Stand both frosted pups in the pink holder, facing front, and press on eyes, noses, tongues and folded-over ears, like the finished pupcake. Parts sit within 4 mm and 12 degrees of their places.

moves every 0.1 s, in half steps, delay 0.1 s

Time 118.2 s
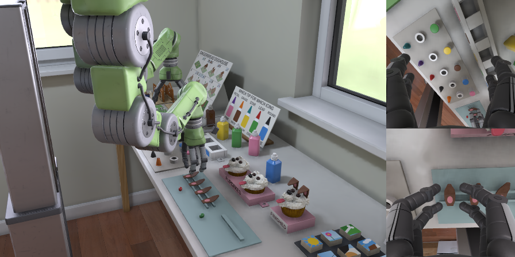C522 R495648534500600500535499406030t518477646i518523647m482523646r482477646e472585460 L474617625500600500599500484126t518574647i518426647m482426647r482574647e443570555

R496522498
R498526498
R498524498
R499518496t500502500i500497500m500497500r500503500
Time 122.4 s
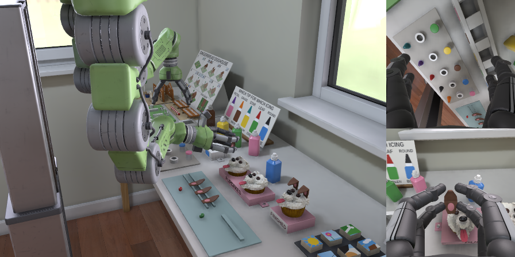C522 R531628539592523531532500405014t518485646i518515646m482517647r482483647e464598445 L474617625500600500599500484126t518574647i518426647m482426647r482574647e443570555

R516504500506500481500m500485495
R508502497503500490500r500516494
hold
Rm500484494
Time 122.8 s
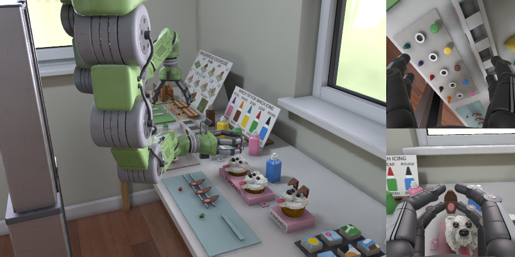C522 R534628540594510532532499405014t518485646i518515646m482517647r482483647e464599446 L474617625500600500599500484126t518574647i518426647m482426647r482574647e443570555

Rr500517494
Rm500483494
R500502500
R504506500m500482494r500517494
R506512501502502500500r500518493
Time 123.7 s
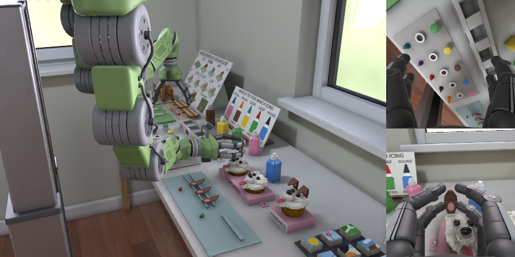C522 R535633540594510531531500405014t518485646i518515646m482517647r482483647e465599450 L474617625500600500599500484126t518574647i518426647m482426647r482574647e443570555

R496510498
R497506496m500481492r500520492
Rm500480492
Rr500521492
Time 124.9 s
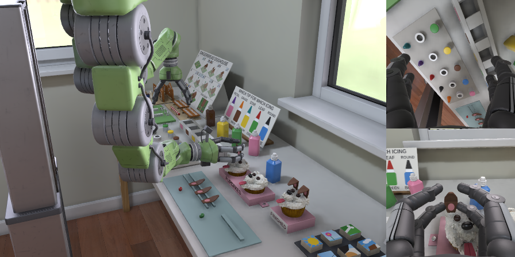C522 R534635541593510534535500406027t518478646i518521646m482518645r482483645e465599448 L474617625500600500599500484126t518574647i518426647m482426647r482574647e443570555

Rm500491496r500508496
Rm500492497r500507497
Rm500493497r500506498
Rm500494498r500505499
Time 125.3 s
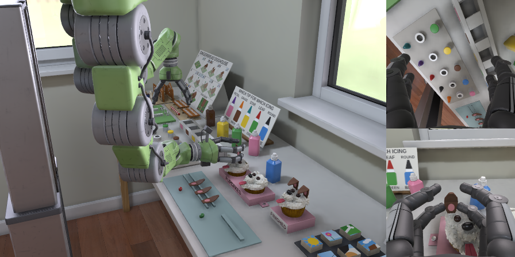C522 R534635541593510534535499406030t518477646i518523646m482518644r482483644e465599448 L474617625500600500599500484126t518574647i518426647m482426647r482574647e443570555

Rr500504499
Rm500495499r500503499
R498498498m500496500r500502500
Rm500497500r500501500
Rm500498500r500501501
Rm500499500r500500501
Rm500500501r500499501
Rm500501500
Rm500501500r500498500
Rm500502500r500497500
Rm500503500
Rm500503500r500498500
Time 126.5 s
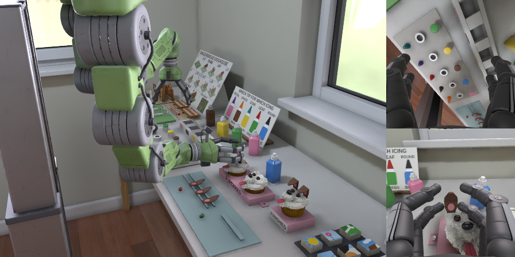C522 R534635541593510534535499406030t518477646i518523646m482520646r482479646e465599448 L474617625500600500599500484126t518574647i518426647m482426647r482574647e443570555

hold
Rm500501500
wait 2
R493492495
R485486492
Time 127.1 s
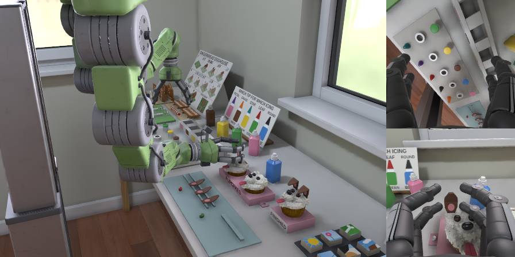C522 R534634540593510534535499406030t518477646i518523646m482523646r482478646e464599448 L474617625500600500599500484126t518574647i518426647m482426647r482574647e443570555

R477480489
R473474487
R473470487500500504500
R475474487497500512500
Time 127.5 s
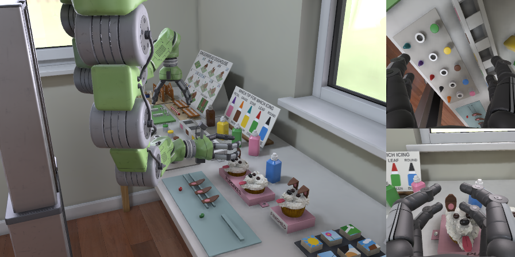C522 R528630538593512535535500406030t518477646i518523646m482523646r482478646e463600443 L474617625500600500599500484126t518574647i518426647m482426647r482574647e443570555

R478478485493500521500
R476484485488500529500
R474488483485500536500
R470492480484502544500
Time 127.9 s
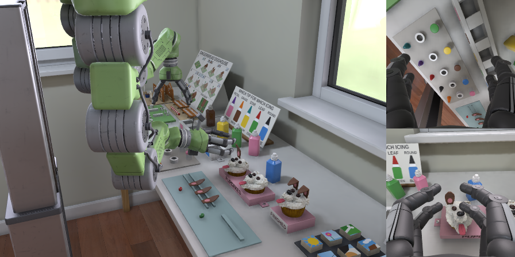C522 R523627535588533533535500406030t518477646i518523646m482523646r482478646e462598438 L474617625500600500599500484126t518574647i518426647m482426647r482574647e443570555

R470494478482502546500
R470494480482500546500
R470496480482500546500
R472500480482500546500
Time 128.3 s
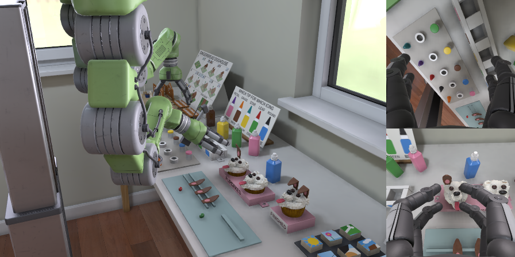C522 R516627531571565526535500406030t518477646i518523646m482523646r482477646e463594438 L474617625500600500599500484126t518574647i518426647m482426647r482574647e443570555

R472508478482502546500
R472516478482502546500
R472524480482500546500
R472532480482500548500
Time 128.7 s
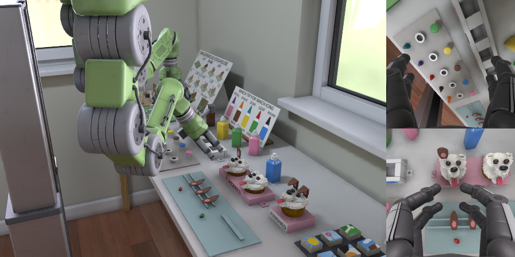C522 R509631527544588516535499406030t518477646i518523646m482523646r482477646e465590442 L474617625500600500599500484126t518574647i518426647m482426647r482574647e443570555

R472536480482502546500
R472538480484500546500
R476538481485500540500
R480538483488500535500
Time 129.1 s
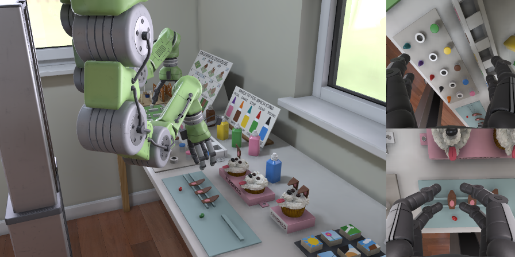C522 R503640523513599504535500406030t518477646i518523646m482523646r482477646e469588448 L474617625500600500599500484126t518574647i518426647m482426647r482574647e443570555

R485536488491500525500
R491530491494500513500
R495520495497500506500
R499512496
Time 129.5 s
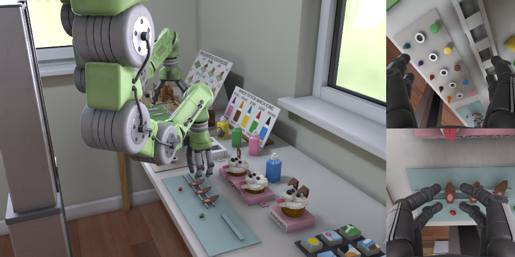C522 R500647521500600499535499406030t518477646i518523646m482523646r482477646e472588450 L474617625500600500599500484126t518574647i518426647m482426647r482574647e443570555

hold
R500502498
hold
hold
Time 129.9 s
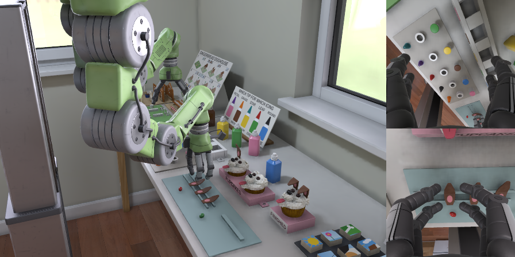C522 R500648521500600499535499406030t518477646i518523646m482523646r482477646e472588450 L474617625500600500599500484126t518574647i518426647m482426647r482574647e443570555

R498504498
R496512498
R496522500
R498528500
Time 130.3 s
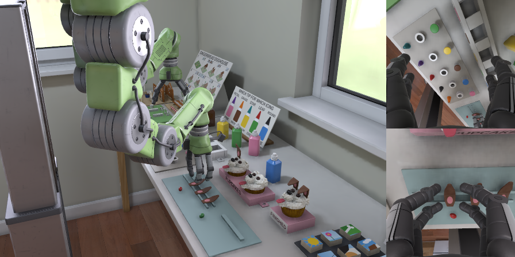C522 R500650521500600499535499406030t518477646i518523646m482523646r482477646e472589450 L474617625500600500599500484126t518574647i518426647m482426647r482574647e443570555

R498524498
R498518498t500502500i500498500m500499500r500502500
R498510498t500504500i500495500m500496500r500504500
Rt500504500
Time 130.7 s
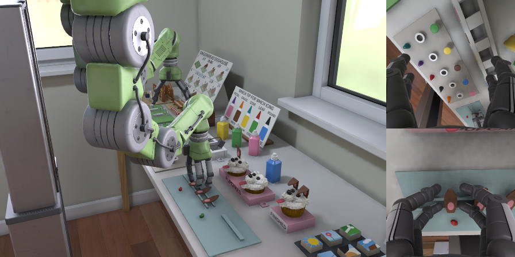C522 R500655522500600499535499406026t518479646i518521646m482522646r482479646e472590450 L474617625500600500599500484126t518574647i518426647m482426647r482574647e443570555

R499500496t500504500i500495500r500504500
Rt500504500i500496500m500497500r500504500
R498500498i500497500m500497500r500504500
Rt501500500i500499500m500500501r500501500
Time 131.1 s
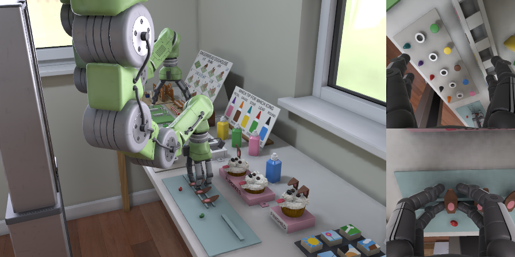C522 R500655522500600499535499406015t518485646i518516646m482519646r482482647e471590450 L474617625500600500599500484126t518574647i518426647m482426647r482574647e443570555

Rt500502499i500495498m500495498r500506498
Rt500503499i500495498m500494498
Rt500504499i500494498m500493498r500507498
hold
hold
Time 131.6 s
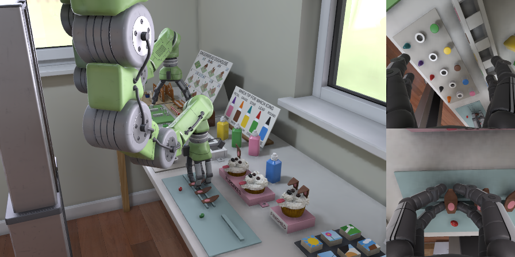C522 R500655522500600499535499406007t519488645i518511645m482518646r482483646e471590450 L474617625500600500599500484126t518574647i518426647m482426647r482574647e443570555

Ri500499500
hold
hold
R498492498502500500500
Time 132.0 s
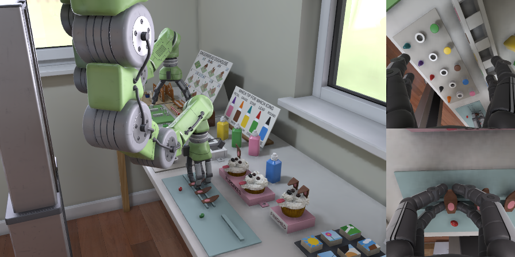C522 R500655522500600499535499406006t519488645i518510645m482518646r482483646e471590450 L474617625500600500599500484126t518574647i518426647m482426647r482574647e443570555

R500484496
R502468496502500496500
R506454499505500493500
R514444502508500483500
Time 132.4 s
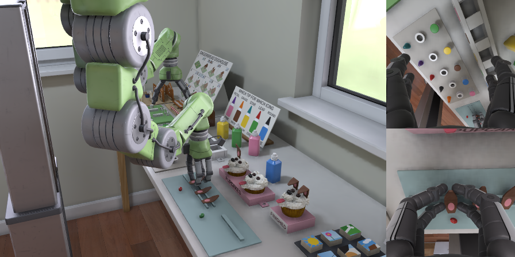C522 R500650521502600501535500406006t519488645i518510645m482518646r482483646e471589448 L474617625500600500599500484126t518574647i518426647m482426647r482574647e443570555

R522440503510500471500
R530436504513500461500
R536438504515502458500
R538444505518502454500
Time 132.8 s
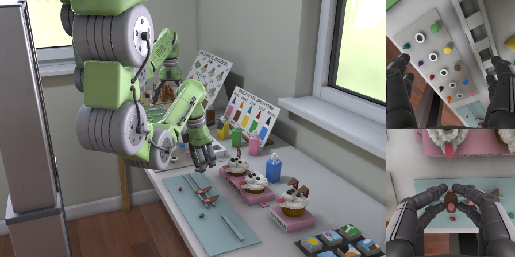C522 R506637523524597510535501406006t519488645i518510645m482518646r482483646e467589443 L474617625500600500599500484126t518574647i518426647m482426647r482574647e443570555

R540454505518500452500
R540470505516500452500
R540484505516500454500
R540494505518500452500
